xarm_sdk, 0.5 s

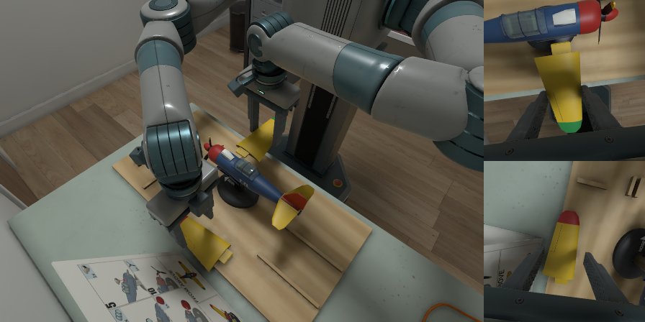R 703 110 867, -1 0 -100, -100 -8 1, 72. L 427 74 919, -7 0 -100, 1 -100 0, 61. Base. Camera 833 349 1427, -47 -40 -79, -67 74 2
right.set_servo_cartesian([702.8, 110.2, 866.9, 179.5, 0.0, -85.5])
right.set_gripper_position(478)
left.set_servo_cartesian([426.8, 73.8, 918.8, -179.9, 3.9, 0.7])
left.set_gripper_position(406)
base.move(0.0, 0.0, 0.0)

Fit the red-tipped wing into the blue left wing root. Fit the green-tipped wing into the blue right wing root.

right.set_servo_cartesian([704.3, 110.3, 849.3, 179.8, 0.0, -85.5])
left.set_gripper_position(340)
